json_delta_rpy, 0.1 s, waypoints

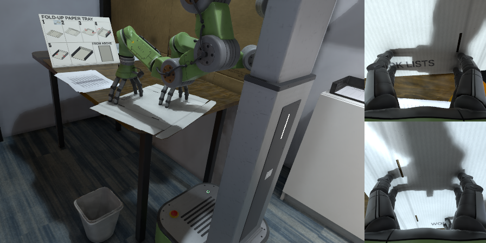R 322 36 765, 1 0 -100, -17 98 0, 126, tips 18 -74 146, 18 74 146, -18 74 146, -18 -73 146. L 454 206 765, 1 0 -100, -17 98 0, 126, tips 18 73 147, 18 -74 146, -18 -74 147, -18 74 147. Base. Camera -431 777 1182, 61 -66 -44, -69 -72 12

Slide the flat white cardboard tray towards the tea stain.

{"right": {"position": {"x": -43.9, "y": 32.3, "z": 0.1}, "rotation": {"roll": 0.0, "pitch": 0.5, "yaw": -7.0}, "thumb": {"thumb_x": 0.3, "thumb_y": 2.5, "thumb_z": 0.9}, "index": {"index_x": 0.0, "index_y": -0.6, "index_z": 0.2}, "middle": {"middle_x": 0.0, "middle_y": 0.1, "middle_z": 0.0}, "ring": {"ring_x": 0.0, "ring_y": 1.8, "ring_z": 0.3}}, "left": {"position": {"x": -25.4, "y": 12.9, "z": -5.0}, "rotation": {"roll": -0.1, "pitch": 0.5, "yaw": -7.3}, "thumb": {"thumb_x": 0.5, "thumb_y": 0.9, "thumb_z": -0.4}, "index": {"index_x": 0.0, "index_y": 1.0, "index_z": 0.2}, "middle": {"middle_x": 0.0, "middle_y": 1.7, "middle_z": 0.7}, "ring": {"ring_x": 0.0, "ring_y": 0.6, "ring_z": 0.1}}, "base": {"forward": 0.7, "left": -0.9, "turn_left": 0.0}}
